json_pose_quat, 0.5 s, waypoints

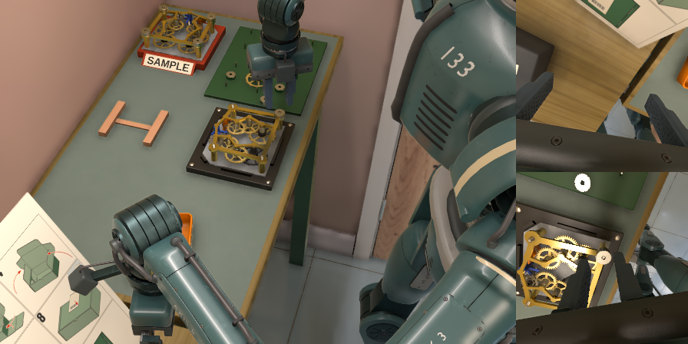R 306 -310 89, -2 0 -100, -97 -26 2, 29. L 456 205 137, 0 0 -100, 0 -100 0, 110. Base. Camera 331 665 940, 1 -68 -73, -100 -3 1
{"right": {"position": [0.306, -0.310, 0.089], "rotation": [0.007, 0.792, -0.610, -0.006], "gripper": 0.029}, "left": {"position": [0.456, 0.205, 0.137], "rotation": [0.000, 1.000, 0.000, 0.000], "gripper": 0.110}, "base": [0.000, 0.000, 0.000]}

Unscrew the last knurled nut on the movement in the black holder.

{"right": {"position": [0.303, -0.306, 0.086], "rotation": [0.009, 0.751, -0.660, -0.010]}}
